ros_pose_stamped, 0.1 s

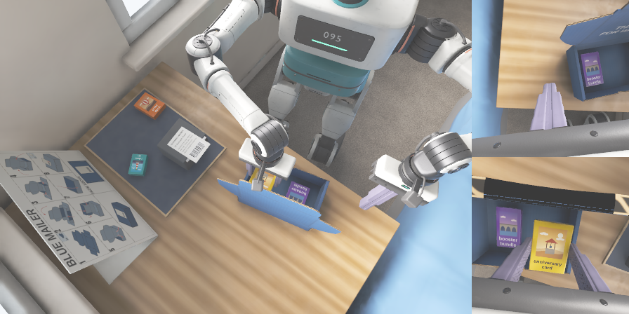R 525 -30 118, -1 0 -100, -2 -100 0, 67. L 501 239 161, 24 -17 -95, -3 -99 17, 0. Base. Camera 778 39 932, -31 -19 -93, -42 91 -5
right_pose: {position: {x: 0.5254, y: -0.0298, z: 0.1182}, orientation: {x: 1.000, y: -0.011, z: -0.003, w: 0.001}}
right_gripper: {position: 0.0674}
left_pose: {position: {x: 0.5010, y: 0.2388, z: 0.1614}, orientation: {x: 0.989, y: -0.005, z: 0.123, w: 0.086}}
left_gripper: {position: 0.0000}
base: {forward: 0.0000, left: 0.0000, turn_left: 0.000}

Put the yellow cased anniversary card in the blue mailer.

right_pose: {position: {x: 0.5290, y: -0.0126, z: 0.1158}, orientation: {x: 1.000, y: 0.004, z: 0.002, w: 0.000}}
right_gripper: {position: 0.0636}
left_pose: {position: {x: 0.5010, y: 0.2388, z: 0.1614}, orientation: {x: 0.989, y: -0.005, z: 0.123, w: 0.087}}
base: {forward: 0.0001, left: 0.0001, turn_left: 0.000}
